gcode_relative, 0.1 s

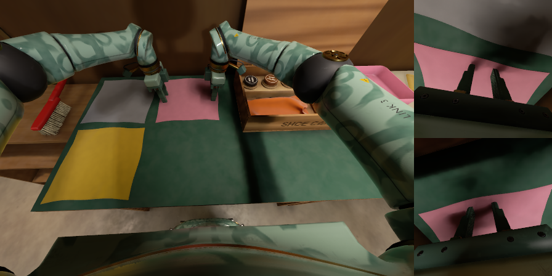R 662 -50 776, -2 10 -99, -100 0 2, 34. L 662 157 775, -2 -10 -99, 100 -1 -2, 32. Base. Head -3 60. Camera 206 -3 1198, 50 -2 -87, -5 -100 0

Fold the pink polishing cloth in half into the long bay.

T1 G91 G1 X0.7 Y1.0 Z-1.2
T2 G91 G1 X0.2 Y0.0 Z-1.1 A0.0 B0.0 C0.0 S34.1
